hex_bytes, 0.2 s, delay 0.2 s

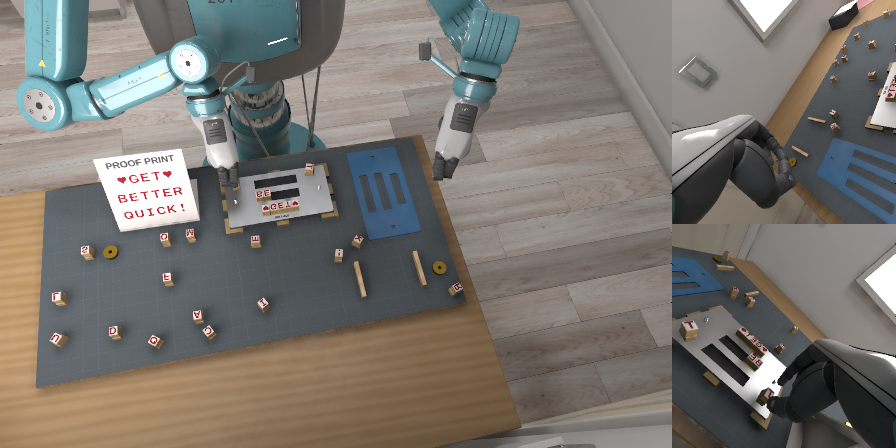R -160 798 480, 0 100 0, 23 0 -97, 10, tips 16 29 124, 16 65 126, 6 43 74. L 209 692 442, 0 100 0, 22 0 98, 0, tips 17 -42 106, 19 -54 107, 7 -44 68. Base. Camera 876, 4 90 43, 100 -5 0

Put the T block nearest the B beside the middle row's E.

8077FA7FF7FE7FF810E48800800800800800800800800800800800800800800800FFF800800800800800800800800800800800800
